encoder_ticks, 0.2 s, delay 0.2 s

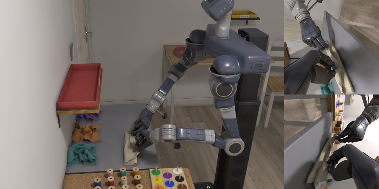R joints 71 46 -128 107 5 -18 -28, 433 -45 54, 78 7 -62, -5 100 5, 0, tips 16 43 121, 23 56 124, 6 54 123, -10 43 56, -22 42 51. L joints -10 -11 11 110 46 -66 -110, 422 103 56, 65 -3 -76, 0 100 -4, 0, tips 16 -46 122, 24 -57 125, 6 -51 123, -10 -43 56, -22 -42 51. Torso joints 580. Base. Camera 508 1289 942, -8 -89 -44, -100 9 0
2858,2574,594,3264,2103,1844,1733,0,16,43,121,23,56,124,6,54,123,-10,43,56,-22,42,51,1932,1923,2179,3304,2571,1301,794,0,16,-46,122,24,-57,125,6,-51,123,-10,-43,56,-22,-42,51,580,0,0,2048

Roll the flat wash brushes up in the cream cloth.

2980,2525,515,3226,1979,1988,1670,0,17,55,116,22,48,121,6,49,120,-10,43,56,-21,41,52,1932,1903,2175,3295,2584,1331,770,0,17,-59,116,22,-47,122,5,-47,121,-10,-43,56,-21,-41,52,580,0,0,2048
